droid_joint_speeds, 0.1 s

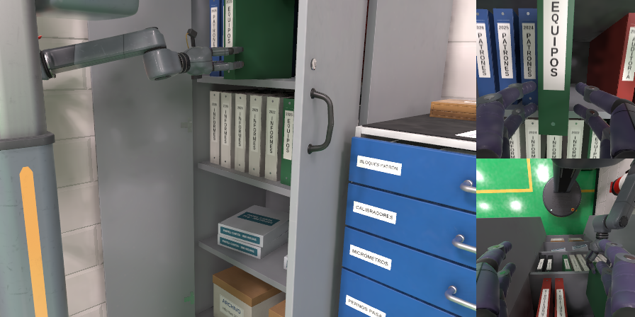R joints 2 141 33 124 -31 82 135, 354 -107 1449, 0 0 -100, 0 100 0, 151, tips 22 -87 176, 22 87 176, -22 87 176, -22 -87 176. L joints -29 20 -17 137 111 27 -17, 583 143 1177, 99 0 11, 0 -100 0, 69, tips 22 44 176, 22 -44 176, -22 -44 176, -22 44 176. Torso joints 847. Camera -326 -885 1164, 66 71 -23, 74 -68 1

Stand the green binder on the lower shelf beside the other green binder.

[0.00, -0.01, -0.01, 0.00, 0.00, 0.00, 0.00, 0.00, 0.000, 0.000, 0.000, 0.000, 0.000, 0.000, 0.000, 0.000, 0.000, 0.000, 0.000, 0.000, 0.25, -0.10, 0.00, -0.18, -0.11, -0.09, 0.12, 0.55, 0.000, 0.000, 0.000, 0.000, 0.000, 0.000, 0.000, 0.000, 0.000, 0.000, 0.000, 0.000, 0.000]
